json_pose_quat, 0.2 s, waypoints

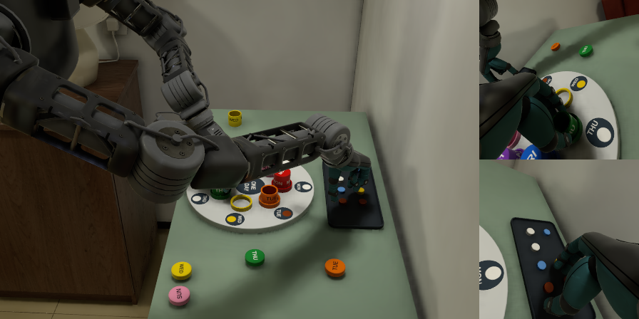R 655 20 43, 0 -1 -100, 70 71 0, 49, tips 15 15 124, 24 78 125, 6 78 125, -10 40 66. L 375 30 48, 0 -1 -100, -86 50 -1, 31, tips 15 -23 124, 24 -69 126, 7 -68 125, -10 -43 57. Base. Camera 493 -952 799, -6 82 -57, 100 7 -1
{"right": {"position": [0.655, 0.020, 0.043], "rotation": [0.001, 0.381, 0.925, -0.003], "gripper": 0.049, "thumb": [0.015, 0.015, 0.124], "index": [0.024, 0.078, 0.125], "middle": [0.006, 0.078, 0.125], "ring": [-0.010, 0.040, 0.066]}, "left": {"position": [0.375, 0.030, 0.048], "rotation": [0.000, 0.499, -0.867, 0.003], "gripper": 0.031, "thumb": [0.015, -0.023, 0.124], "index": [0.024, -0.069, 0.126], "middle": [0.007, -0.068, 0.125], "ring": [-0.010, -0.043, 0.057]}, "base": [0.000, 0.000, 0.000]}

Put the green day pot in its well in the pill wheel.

{"right": {"position": [0.655, 0.020, 0.035], "gripper": 0.039, "thumb": [0.015, 0.020, 0.124], "index": [0.024, 0.073, 0.125], "middle": [0.006, 0.074, 0.125], "ring": [-0.010, 0.040, 0.065]}, "left": {"position": [0.375, 0.030, 0.049], "gripper": 0.017, "thumb": [0.014, -0.023, 0.124], "index": [0.024, -0.068, 0.125], "middle": [0.007, -0.067, 0.125]}}
